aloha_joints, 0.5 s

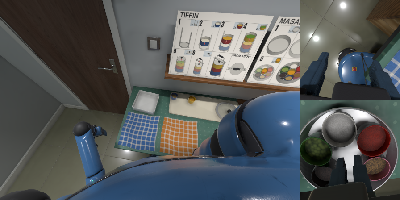R joints 90 6 103 0 -108 -65, 80 -602 88, 0 0 -100, -43 -90 0, 15. L joints 8 -9 121 1 -104 -8, 398 255 105, 15 0 -99, 0 -100 0, 70. Torso joints 719. Base. Camera 98 -20 853, 54 -16 -83, -28 -96 0
[0.139, -0.157, 2.119, 0.023, -1.815, -0.133, 0.74, 1.569, 0.101, 1.793, -0.003, -1.894, -1.130, 0.16, 0.719, 0.000, 0.000, 0.000]

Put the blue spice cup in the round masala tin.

[0.139, -0.156, 2.117, 0.023, -1.815, -0.133, 0.74, 1.239, 0.035, 1.865, 0.001, -1.903, -0.798, 0.16, 0.719, 0.000, 0.000, 0.000]
